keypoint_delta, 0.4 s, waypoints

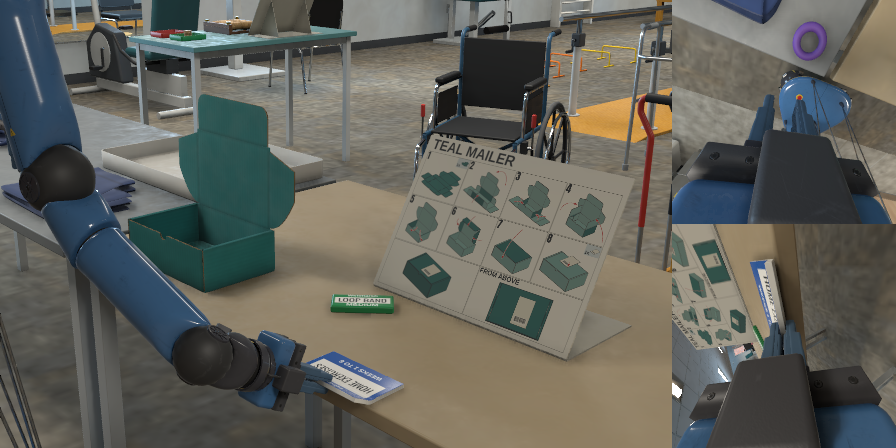R -23 621 1169, 64 48 60, -34 88 -33, 7. L -648 474 1838, 2 100 6, 80 2 -60, 26. Base. Camera 639, 0 31 95, 100 0 0

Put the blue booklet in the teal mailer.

R494439500490523493493509495 L501499500500501499500501499 B500500500
